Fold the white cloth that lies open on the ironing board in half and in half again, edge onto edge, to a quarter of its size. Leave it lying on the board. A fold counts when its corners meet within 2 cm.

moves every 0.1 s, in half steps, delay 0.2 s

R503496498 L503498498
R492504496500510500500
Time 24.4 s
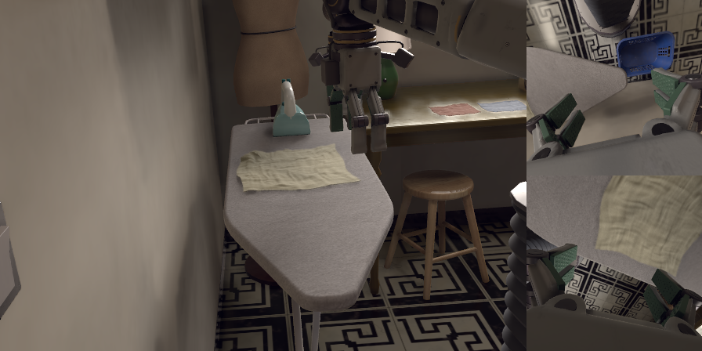C521 R544592604500600500486500599112e644523611 L532571476500600500515500401112e579531388

R476516492500528500500
R461530488500546500500
R450540485500558500500
R447544485501566502500e435512503
R452544486501566502500e438508498
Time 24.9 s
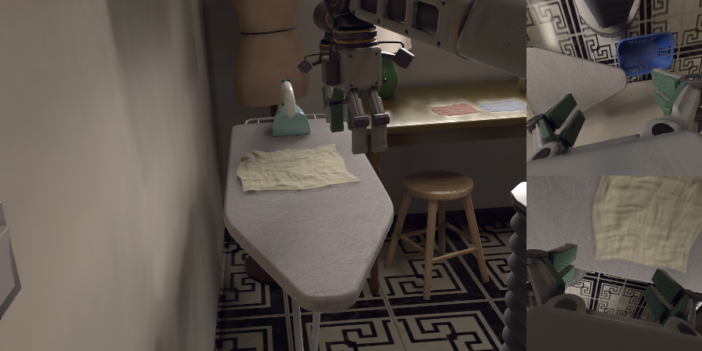C521 R537597602501600500511500599112e638524612 L532571476500600500515500401112e579531388

R457542485501566502500e440512497
R458544487499568503500e442512495
R458546487499570503500
R461548488501572502500
R463548488501572502500
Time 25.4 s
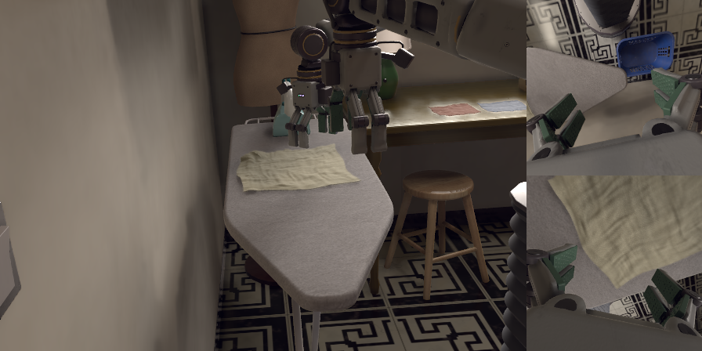C521 R524611599501600500568500573112e622527611 L532571476500600500515500401112e579531388

R470544491499566503500e449498481
R477538491499558503500 L503496498
R486528493501546502500
R491518494501534502500 L503496498
R496506498499518503500
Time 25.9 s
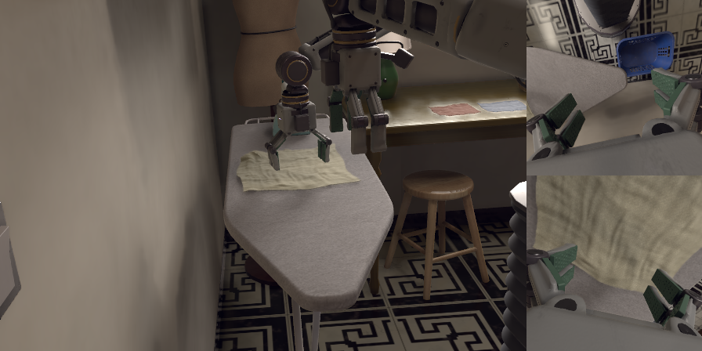C521 R515624596501600500598499520112e609527607 L532571476500600500515500401112e579531388

hold
R503496498
hold
hold
hold
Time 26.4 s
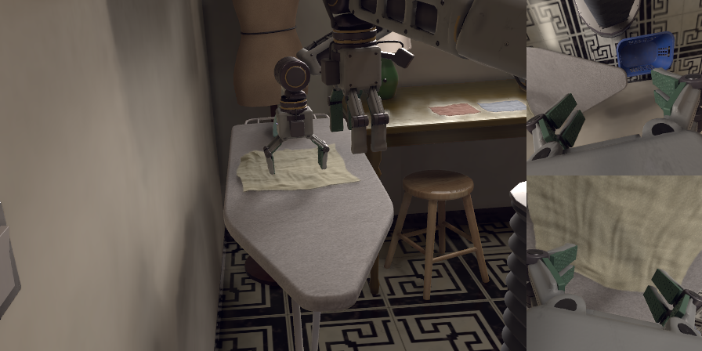C521 R514626596500600500600500509112e606527606 L532571476500600500515500401112e579531388

R504494499
R506492498
hold
hold
hold
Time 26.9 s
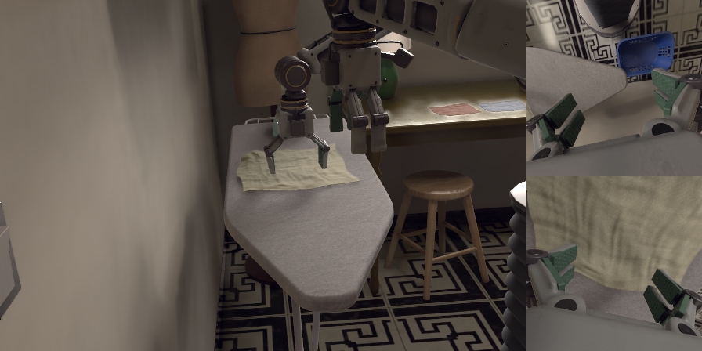C521 R514625596500600500600500509112e607527606 L532571476500600500515500401112e579531388

R504518499
R504540499
R504546499
R503536501
R503520501
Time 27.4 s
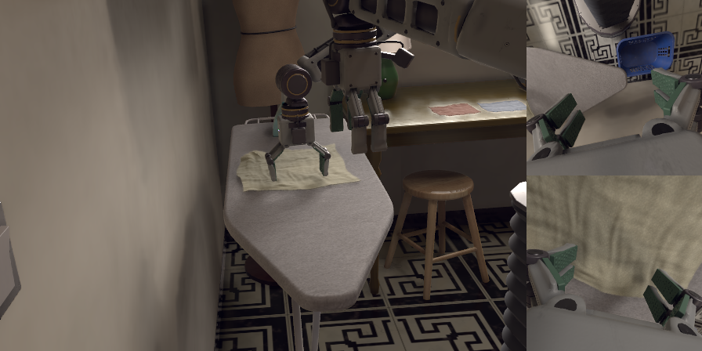C521 R514632596500600500600500509112e606529606 L532571476500600500515500401112e579531388

R503504498
hold
R503504498500500500500
R505504497
R511502483
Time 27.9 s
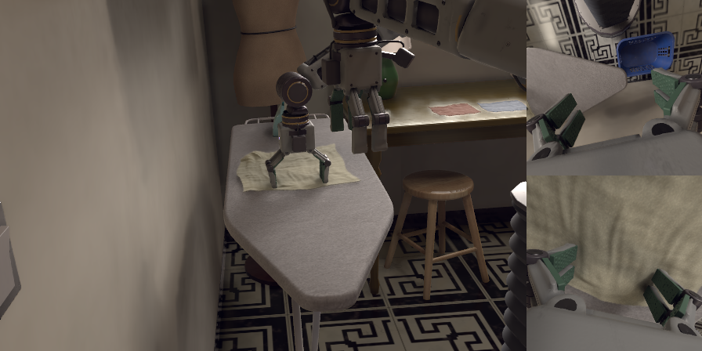C521 R514635596500600500600500509112e604531606 L532571476500600500515500401112e579531389

R516500466e496490493
R522500447500498500500e495484489
R522500432e491482487
R521500426500498500500e487484484
R520500425500498500500e483484482
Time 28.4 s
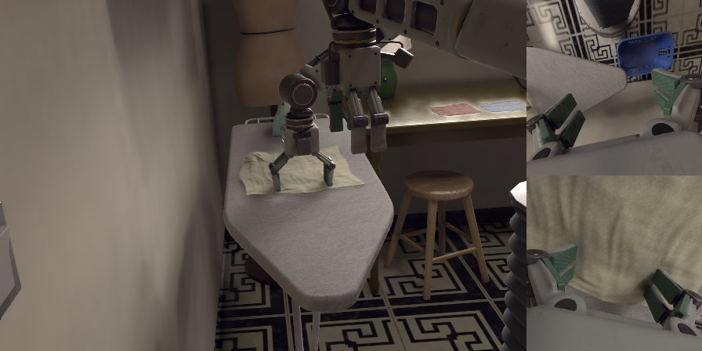C521 R517635589500600500599500510112e604528605 L532571476500600500515500401112e579531388

R515500425e480486480
R511500423498498501500e474488479
R509500422e472488476
R506500422500498500500
R503498421500498500500
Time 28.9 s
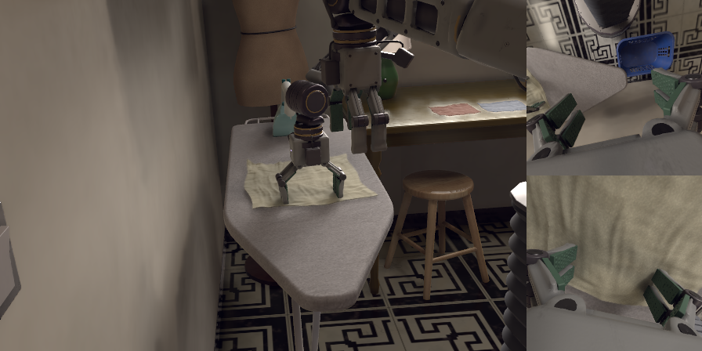C521 R520635569500600500599500512112e601523600 L532571476500600500515500401112e579531389

R501498422
R498498425498498501500
R498498425e463504474
R495498427e463514481
R494498432e465522487
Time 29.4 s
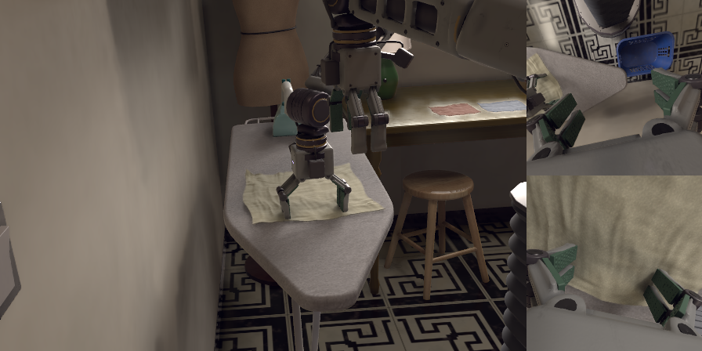C521 R520635549500600501599500513112e593519592 L532571476500600500515500401112e579531389

R496498443498498501500e470524491
R497496456e476516489
R498488475
R501476490
R503456498
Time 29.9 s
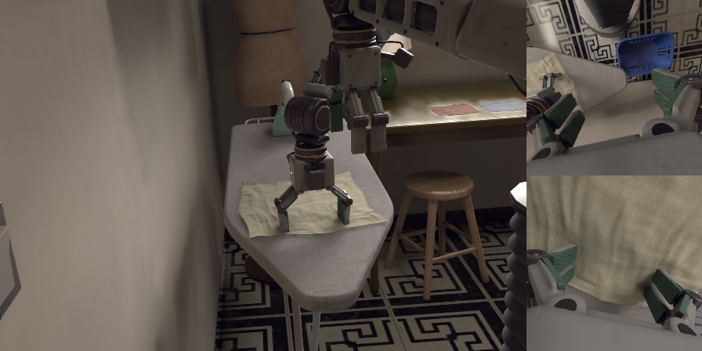C521 R519635534500600500599500515112e585522588 L532571476500600500515500401112e579531389

R504446499
R503462501
hold
hold
hold
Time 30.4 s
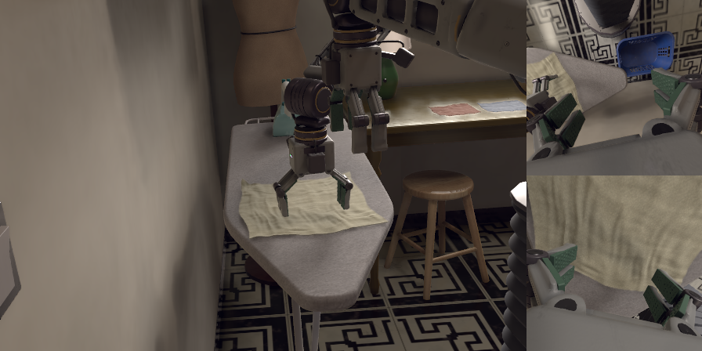C521 R519626534500600500599500515112e589520589 L532571476500600500515500401112e579531389

R502496499
hold
R507492507500500500460 L508502509502496499460
R515490523500500500460 L513514527505486497460
R524486544501500502460 L519526550507478496460
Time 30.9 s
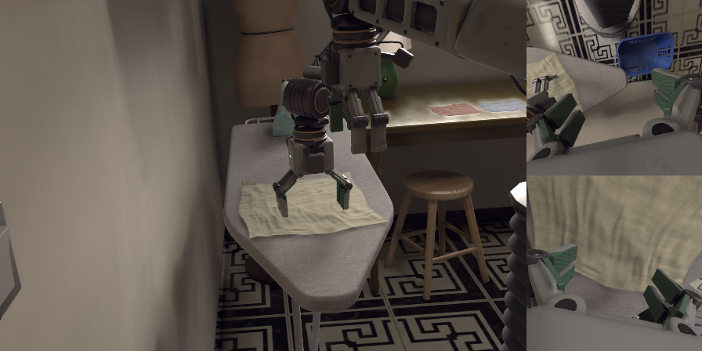C521 R519626534500600500599500515112e589520589 L532571476500600500515500401112e579531389

R531482558501500502460 L524536566509472496460
R536482565500502500460 L528542575513466494460
R540482567500502500460 L530544578513462491468e488520539
R539482566503500501460 L528544575513460491500
R535484561503500501473 L526540569513462494500
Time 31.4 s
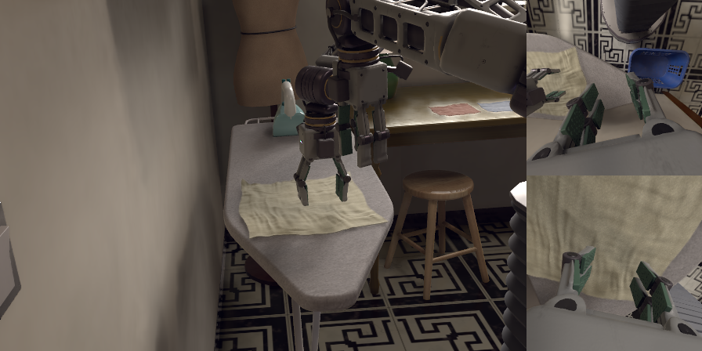C521 R525623548499600499599501514064e600522600 L537581493504600509540506408040e576535395

R531488554 L524538561513466494500
R531490554e544494512 L522538562513464491500
R532490556e543462493 L524542566513462491500
R534488559501502502500e544456487 L526544569516458492500
R538490564e550472496 L528550575518450491500
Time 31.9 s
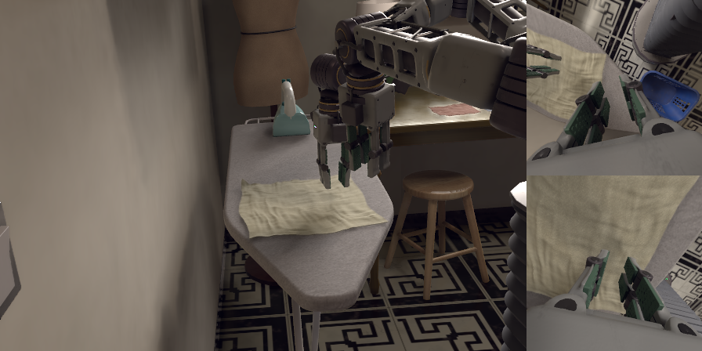C521 R534620565498600499599502514029e617527610 L543593512506597522570511429029e574540404

R538492568e550484500 L528556578519444490500
R538498568e545490499 L529560579521440488500e499516534
R534500562e538490496 L525558574521440488500e504490538
R530502552501502502500 L521550561519444490500e510476541
R524504539 L521540546517454489500e520454544
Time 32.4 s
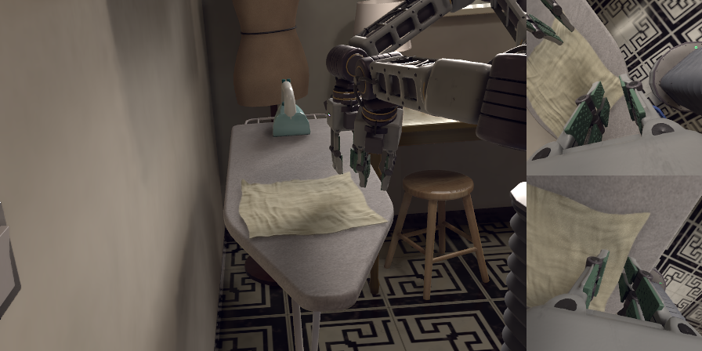C521 R543619583497600499599503512029e632519608 L549609534500592539596511474029e573545412

R517504522 L516526528512470492500e533430550
R509500511 L503514512508480497500e541420552
R506500508 L500508507506484498500e540436546
R506500508 L501504504504486499500e529462536
L501502502
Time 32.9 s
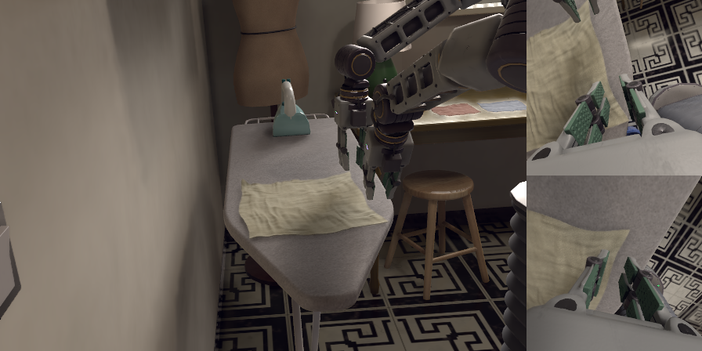C521 R547621591496600499599504511029e638517607 L552618544492587548600505507029e580530425

hold
hold
hold
L503498498
hold
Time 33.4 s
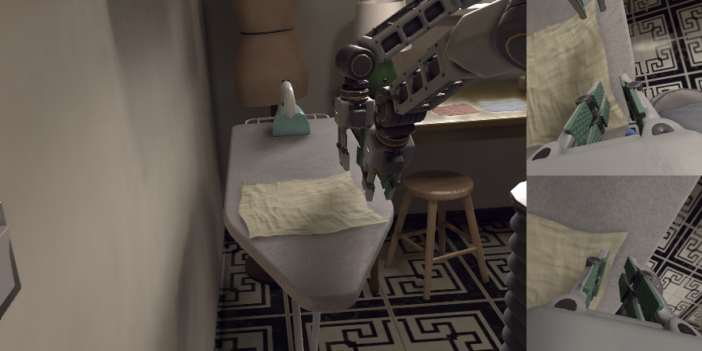C521 R547621592496600499599504511029e638517607 L552619544490587549599505512029e584524429

L505496497
L505494497
hold
hold
R497518499 L492518498e494518509
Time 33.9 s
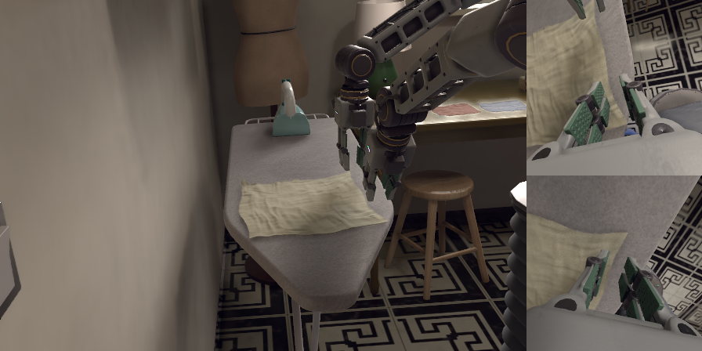C521 R547621592496600499599504511029e638517607 L553619544490587549599505511029e584524429

R491540501 L483540497e487532513
R491548501500502500500 L483548497e484538513
R496540501 L491540497e489530512
R502520499501500502500 L499520498e494518509
L503516498e498512511
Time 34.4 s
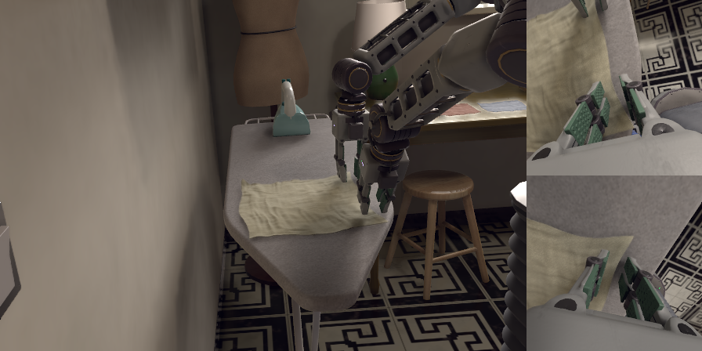C521 R546630593497600499599503511029e634520609 L549627544491587549599504511029e582529430

R502506499 Le499510510
hold
R502506499500500500471 L501514497498500501471
L501510497
R499504498 L499506498
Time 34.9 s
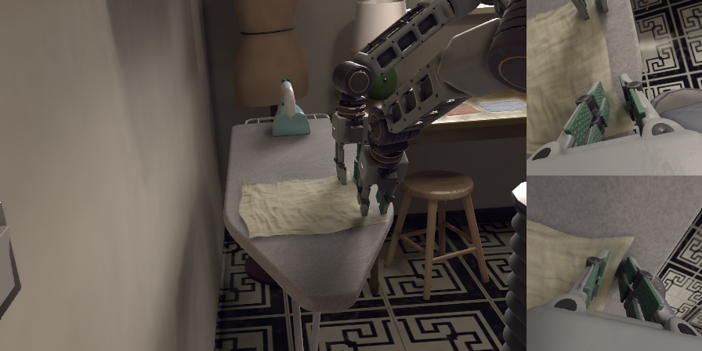C521 R546630593496600500599504511028e633522610 L549627544491586550599503511029e581530430

L493504497
hold
hold
hold
hold
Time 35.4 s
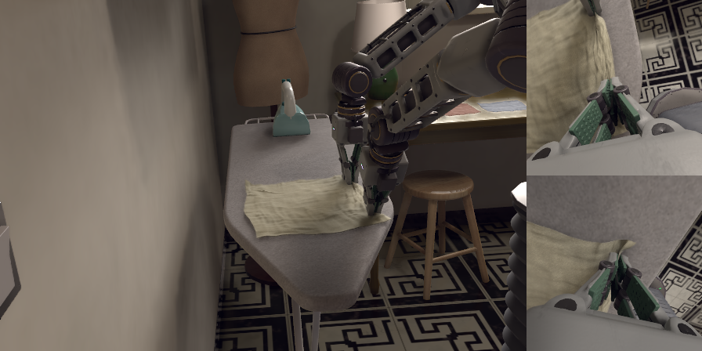C521 R546631593496600500599504511003e633522610 L549627544491587549599504511002e581530430

R512478492501500497500 L511480491502502499500
R522458483502500492500 L524458482502500496500e505474475
R544448466501500487500 L547448466503500493500e513456465
R564452452502498484500 L568452455504500492500e520446461
R563460451503498483500 L570462454503500491500e520452461
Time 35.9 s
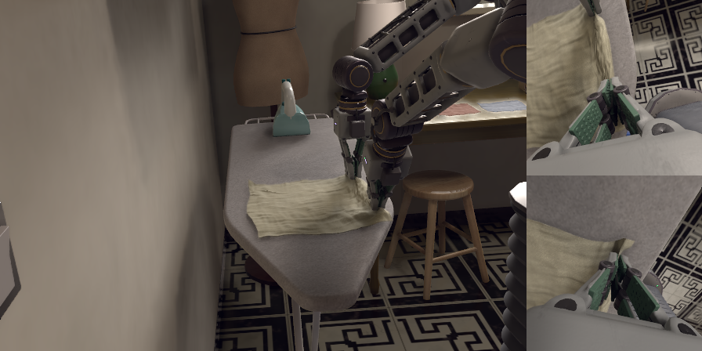C521 R548626591500600500599500511003e635519608 L552622542492586550599502512002e582527428

R549468458501500480500 L554470459503500491500e511472462
R504468473502500477500 L508468476504500488500e487508456
R461462485502500477500 L463462488503500486500
R446472490501500480500e423544522 L443470494504500488500
R450484493500500486500e431546519 L448484494504500492500
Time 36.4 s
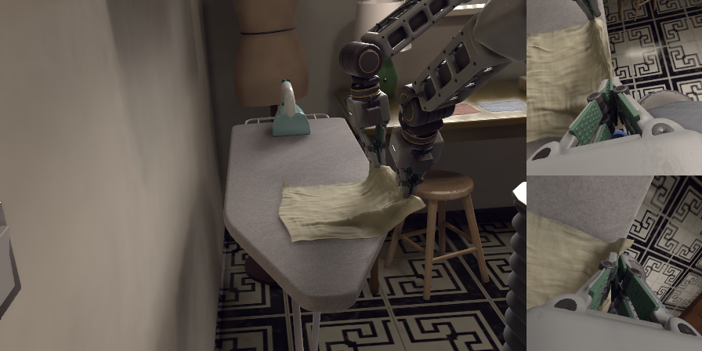C521 R558616580517599503598483511003e636514605 L563612532499585553599493512002e586516416

R456486495499500488500 L457486493504500495500
R458484494501500490500 L461486492502498496500
R458490492501500490500 L458490492501498494500
R457498493501500490500e432520488 L454496492503500493500
R453502495502500492500e433516482 L452500493504500495500
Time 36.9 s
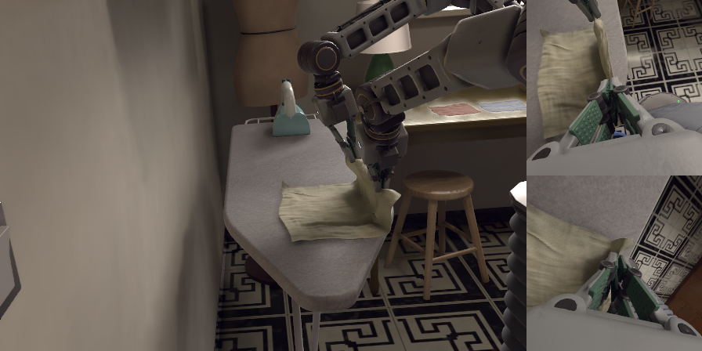C521 R543612579530595504594469511003e618522607 L549608531505583555598486512002e579526409

R455502494502500492500e435506474 L453502495502498496500
R457502493502500492500 L458502494502498496500
R467502493501500494500 L465504494
R482500495501500497500 L482502495502500499500
hold
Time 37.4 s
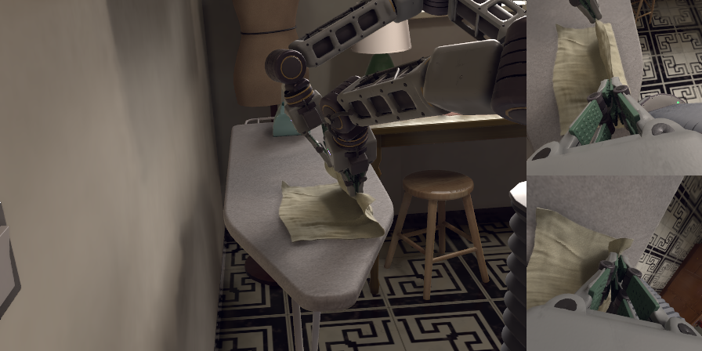C521 R530613577539592505591460511003e601524601 L536609529509581557597480512002e575536409

hold
hold
hold
hold
R501498497 L499496498
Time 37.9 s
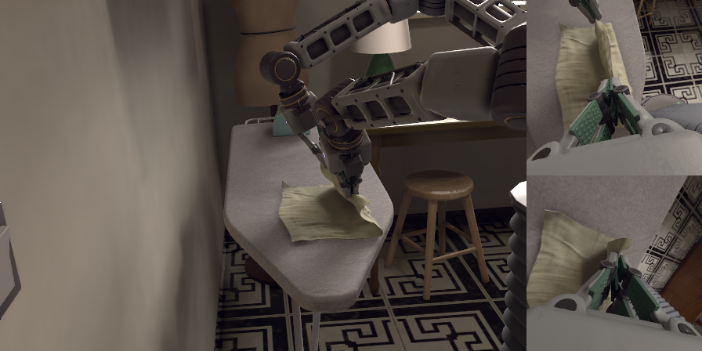C521 R529613577540592505591460511003e598524599 L535610529509581558597480512002e575538409

hold
L502496499
hold
hold
hold
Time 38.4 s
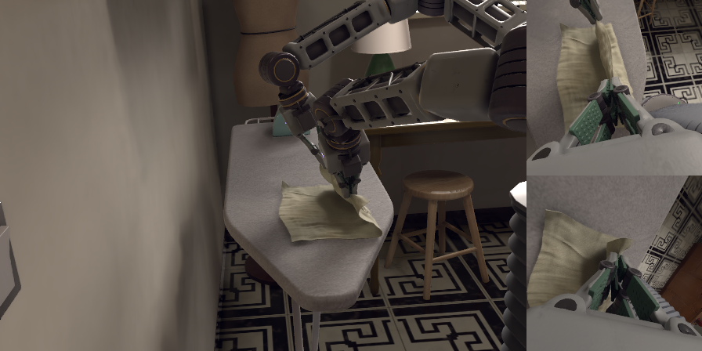C521 R529614577540592505591460511003e597524599 L534610529509581558597480512002e575538409

R486504500501502497500 L483506499500502500500
R466512503500504493500 L461514499
R451522502501504490500e425512449 L447524499501504502500
R443528502501504490500e418520442 L440530499502504503500
R444528499501504490500 L441532498502504503500e489568531
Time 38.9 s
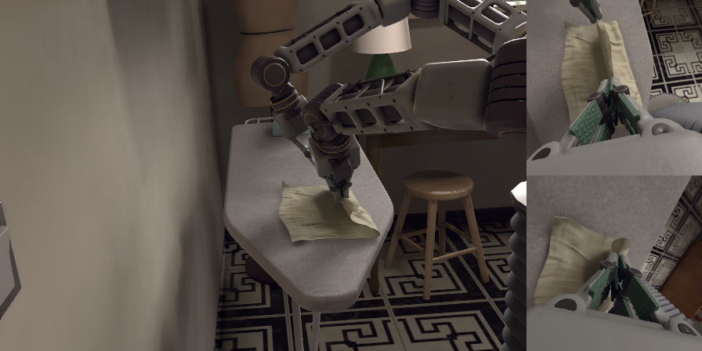C521 R524616577543590504590456509003e592525596 L528612529510581557597480511002e574542411

R450528500501504490500 L447530499
R460526498502502492500e439554462 L458528499502502503500
R472520497501502494500 L470522498
R487510499501502497500 L485510496
L498500497
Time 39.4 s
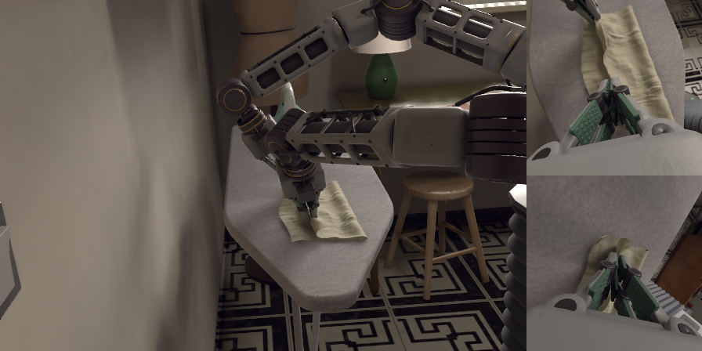C521 R509625577552585504585448506003e574533582 L513621529511580558598482507002e571556418

L502494496499500503500
hold
hold
hold
hold
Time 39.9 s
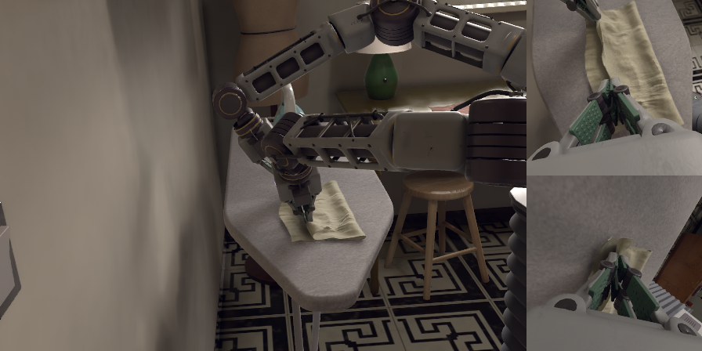C521 R508626577553585503585447506003e571536581 L512622529510581558598483507002e571558419

R503494501
hold
hold
hold
R503496498500500500525 L503496498500500500526
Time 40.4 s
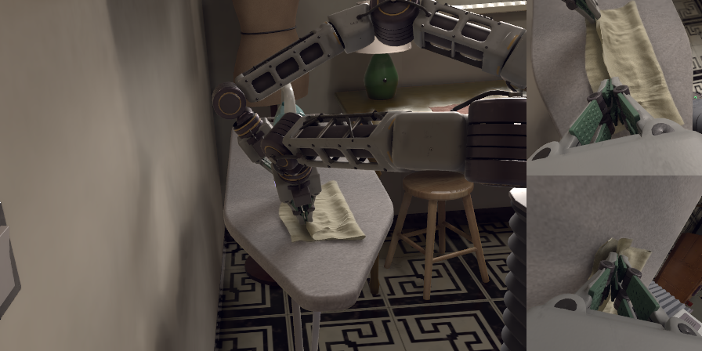C521 R508625577553585503585447506003e571536581 L512622529510581558598483507002e571558419

hold
hold
hold
hold
hold
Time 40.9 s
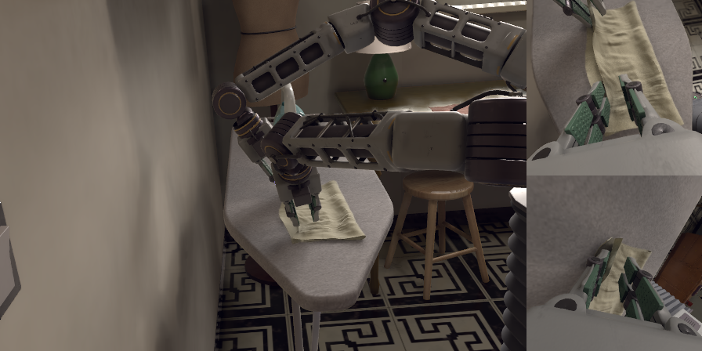C521 R508625577553585503585447506028e571536581 L512622529510581558598483507028e571558419

hold
hold
R493492500 L493494497
R473482499 L476488497
R466470496498492501500 L468478495498500501500
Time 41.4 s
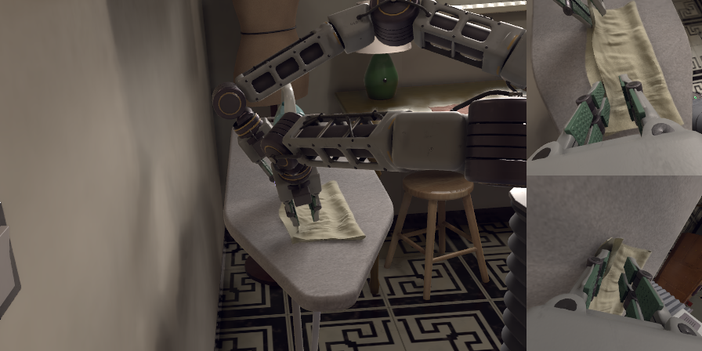C521 R508625577553585503585447506028e571536581 L512622529510581558598483507028e571558419

R477456498493478507500 L474466493494500502500e508516538
R496448505487460513500 L488458486489500502500
R513448508481444518500 L506458479485500503500
R525454512479436519500 L519454471482500505500
R533462517478432522500 L529456457479500504500
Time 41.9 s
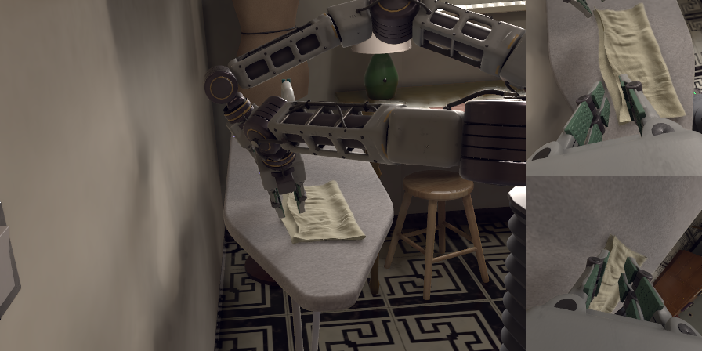C521 R502615578544589509583456534028e574532582 L505614526509585552598484508028e572557425

R535472520479434519500 L539456443481500503500
R536484522481440518500 L546460431482500502500
R533492521482448517500 L548464420485500503500e507444431
R530500521484454513500 L552468412487502502500e513442426
R528504520486458512500 L555472409488502501500e521442426
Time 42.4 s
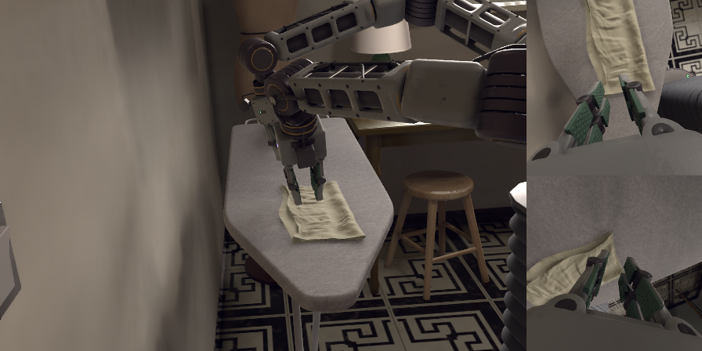C521 R510609583523597510557478580028e591529597 L514604513506592538599489510028e573544414

R524508518488462511500 L552478405488500501500e525450426
R520512516489466509500 L551480404490500499500e527462425
R517514511491470508500 L551484404490500499500e528470424
R514514510491472508500 L550486402492500498500e533476423
R513512508493474507500 L549488400492502498500e537478425
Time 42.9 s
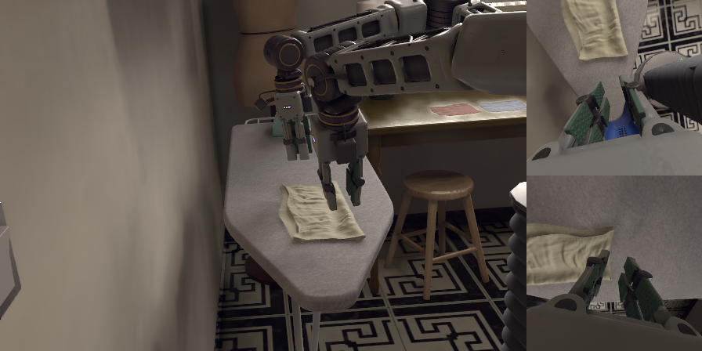C521 R516612589510599504525494597028e606539611 L528598488504596528599493511028e580528391

R512516507493478507500 L549490400493502500500
R508514504493480507500 L548490403493500500500
R507514503493480504500 L547492404493500500500
R506512501495482503500 L541494410494500499500e545496437
R506510501496486505500 L535494422494500499500e541496449
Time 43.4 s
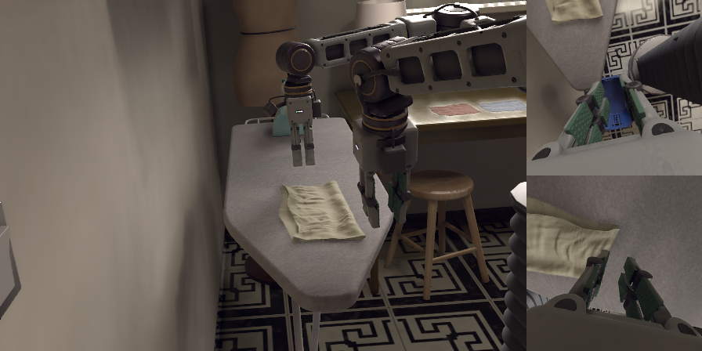C521 R518617591503600497502503600028e614551617 L541596463503597522599494512028e592522368

R504506499496490505500 L530496440e529502461
R504504499497492502500 L522498457e520506472
L511498476
hold
hold
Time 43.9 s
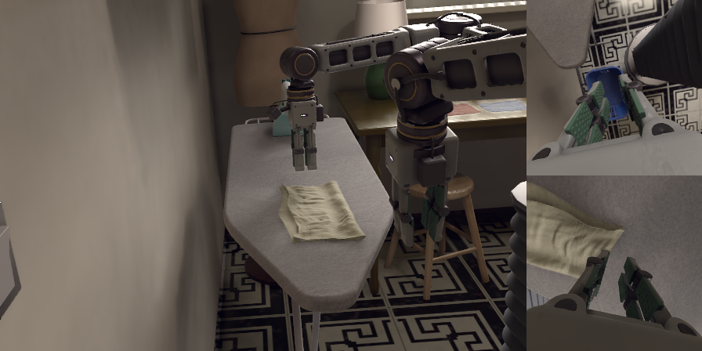C521 R518620591501600494491506599028e616556618 L549595446503598519599495512028e603522353

hold
R504496499
hold
R506494498
L503498498
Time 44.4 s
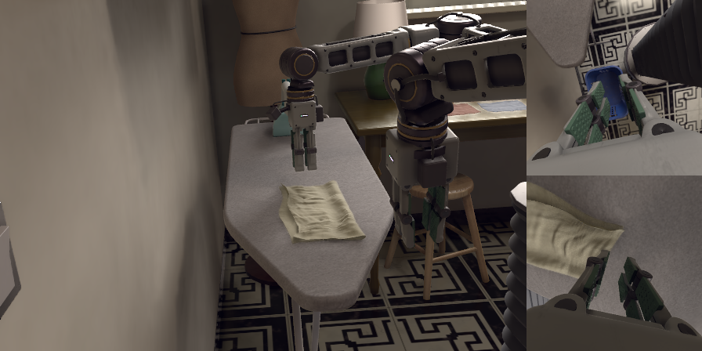C521 R518620591501600494491506599028e616556618 L549595446503598519599494512028e604522353

hold
hold
R508508487501508502500 L503496498
R512520475501514502500
R513530472500518500500
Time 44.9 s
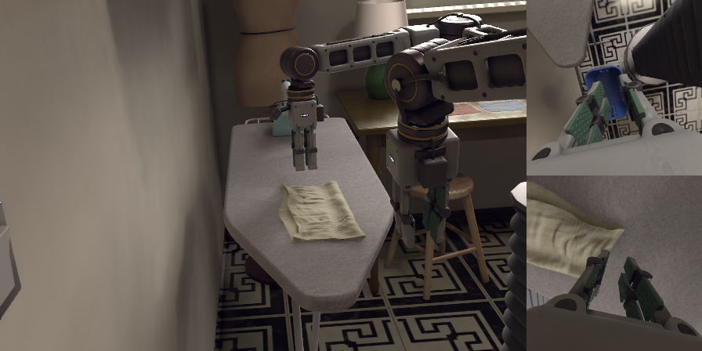C521 R518620591501600494492506599028e616557618 L549595446503598519599494512028e604522353

R512532475500518500500
R509532482500512500500 L502498499
R507530488
R504518495
hold
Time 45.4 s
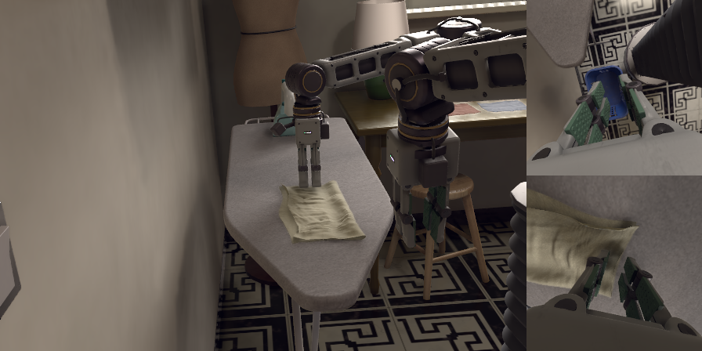C521 R520630585500600494505506600028e616559618 L549595446503598519599494512028e604522353

hold
hold
R502502482500500500472
R501504468
R503504476
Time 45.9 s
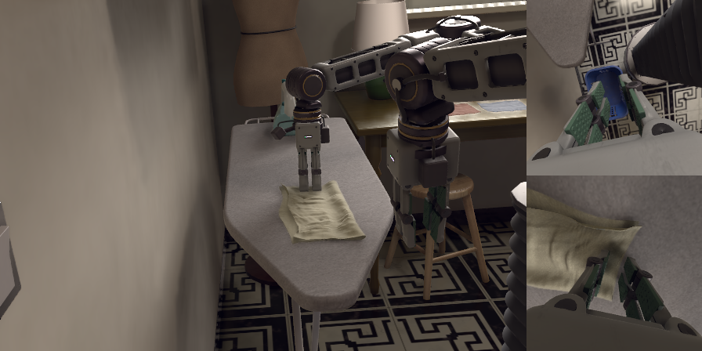C521 R520630584500600494506506600028e616558618 L549595446503598519599494512028e604522353

R505502497
R505502504
hold
hold
hold
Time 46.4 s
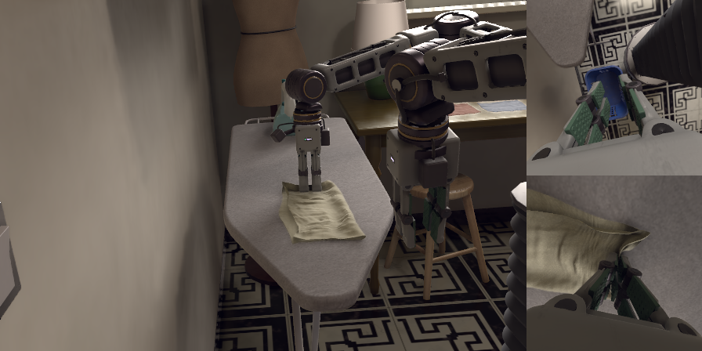C521 R520631581500600494505506600003e615555618 L549595446503598519599494512028e604522353

R504480495507498500500
R506456487514498500500
R508436476520498501500
R511432469522496500500
R512442471519496499500
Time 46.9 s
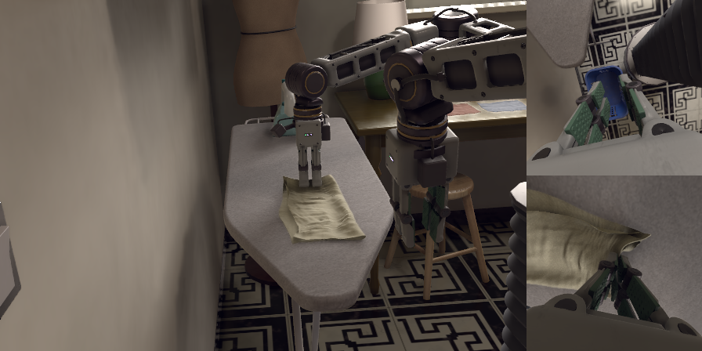C521 R520625579500600500505500600003e614553617 L549595446503598519599494512028e604522353

R509458477513498498500
R507476488
hold
hold
hold
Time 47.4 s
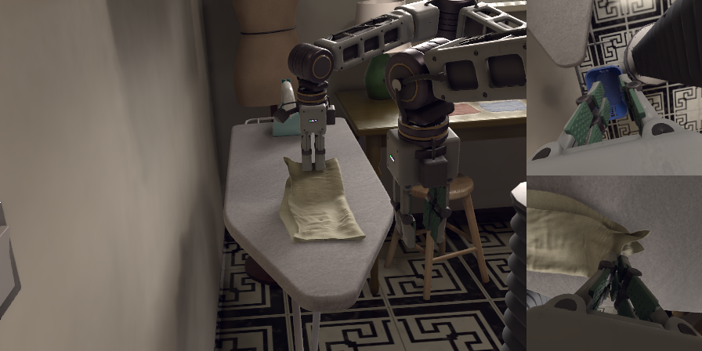C521 R522615574500599513502487599003e611542614 L549595446503598519599494512028e604522353

hold
hold
R501496497
R501496497
hold
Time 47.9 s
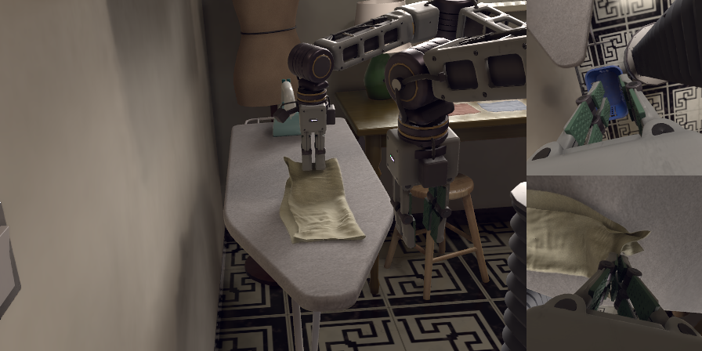C521 R522615574500599512502488599003e611542614 L549595446503598519599494512028e604522353

hold
hold
hold
hold
hold
